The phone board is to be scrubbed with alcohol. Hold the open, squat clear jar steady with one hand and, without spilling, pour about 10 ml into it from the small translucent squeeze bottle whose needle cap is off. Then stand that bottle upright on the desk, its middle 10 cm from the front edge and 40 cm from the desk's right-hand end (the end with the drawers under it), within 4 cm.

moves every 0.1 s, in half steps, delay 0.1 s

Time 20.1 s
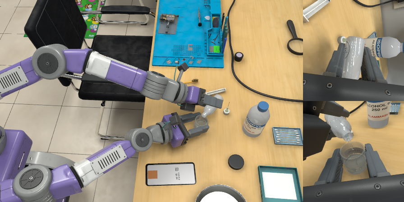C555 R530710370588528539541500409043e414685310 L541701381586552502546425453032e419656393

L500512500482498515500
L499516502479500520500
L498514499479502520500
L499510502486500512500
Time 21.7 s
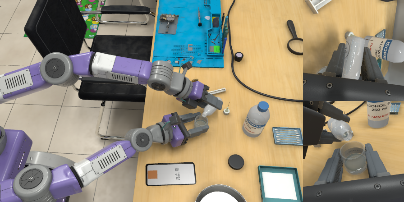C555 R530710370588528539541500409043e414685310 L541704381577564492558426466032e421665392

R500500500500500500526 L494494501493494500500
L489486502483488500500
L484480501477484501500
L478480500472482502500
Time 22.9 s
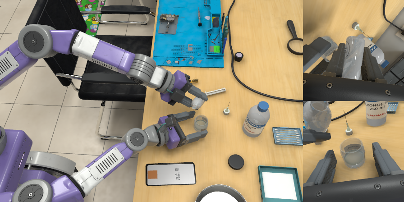C555 R524708367588528539541500409069e417683294 L527696381579561490560428534032e409643403

R466480452 L469498495472480502500
R475480446 L470500494472478502500
R484484442 L470504494472478502500
R491486443 L469506495472480502500
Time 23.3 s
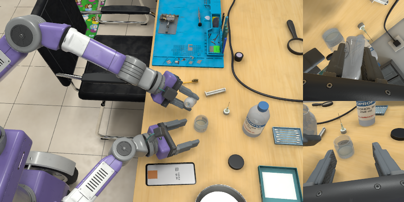C555 R518704355588528539541500409069e417679276 L520696380580560489554439558032e405634401

R498490450 L472508495471480504500
R503492461 L473510493471478504500
R506496475 L475514494474480502500
R504496483 L479510495479484502500
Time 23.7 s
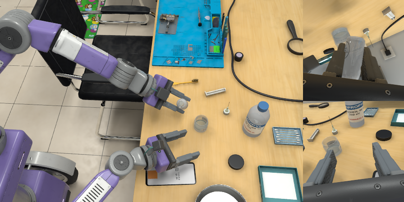C555 R518702347588528539541500409069e416677269 L514698378580559488546453575032e402628395

R502498490 L480506501480484501500
L479516502477480501500
L481518496474478502500
L482524497472478502500
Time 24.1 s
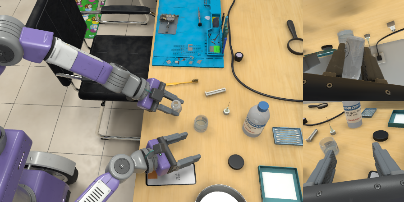C555 R518702345588528539541500409069e416677268 L509701377581558489533470589032e402623380

L484526499472480502500
L487528498472480502500
L489528495472480502500
L492528497477482501500
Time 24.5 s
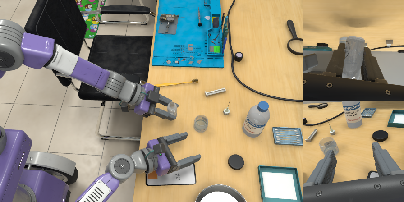C555 R518702345588528539541500409069e416677268 L506707377582556489519492598032e403624377

L497524498483486500500
L498516499490494500500
L500512500497498500520
hold
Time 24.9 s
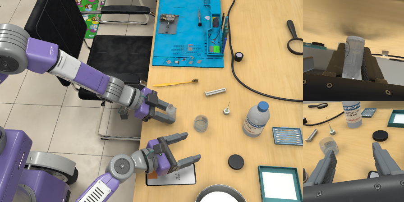C555 R518702345588528539541500409069e416677268 L506711377582556490512500599032e405625376

L501502498
hold
hold
hold
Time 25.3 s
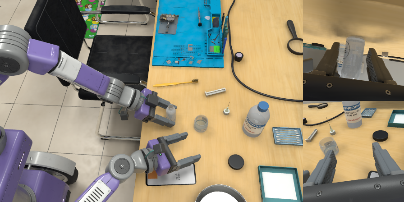C555 R518702345588528539541500409069e416677268 L506711377582556490512500599052e405626376

hold
L484490501
L466478503
L453466504
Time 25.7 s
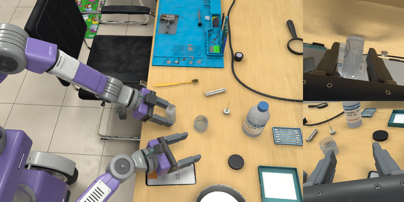C555 R519702345588528539541500409069e416677268 L503710377582556490512500599052e404624376

L447460507e451456507
L444458507e444456510
L445458505e442460516
L454466507e450468516
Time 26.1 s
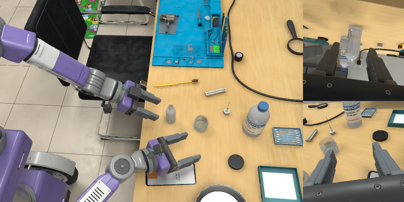C555 R518702345588528539541500409069e416677268 L491701378583556490512500599052e393615378

L465474505e461476514
L482486502e480488508
Le493496503
hold
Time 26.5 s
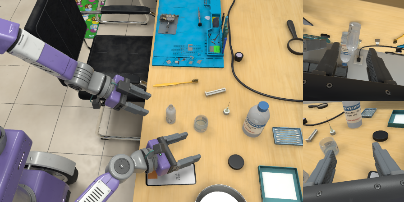C555 R518702345588528539541500409069e416677268 L485696379582556490512500599052e385610381

hold
hold
hold
hold
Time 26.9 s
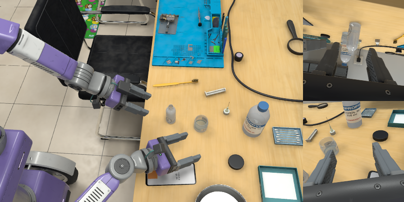C555 R518702345588528539541500409069e416677268 L485696379582556490512500599052e385610381

hold
hold
hold
hold
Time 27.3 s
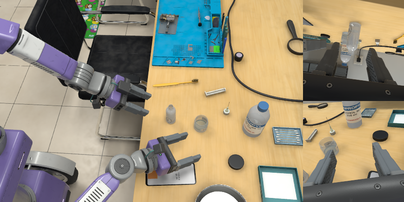C555 R518702345588528539541500409069e416677268 L485696379582556490512500599052e385610381

hold
hold
hold
hold
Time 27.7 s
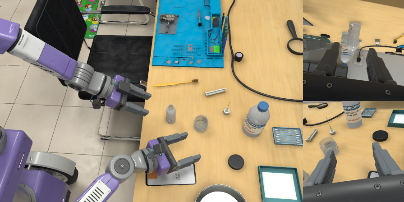C555 R518702345588528539541500409069e416677268 L485696379582556490512500599052e385610381

hold
hold
hold
hold
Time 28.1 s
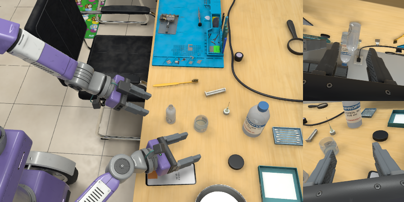C555 R518702345588528539541500409069e416677268 L485696379582556490512500599052e385610381

done
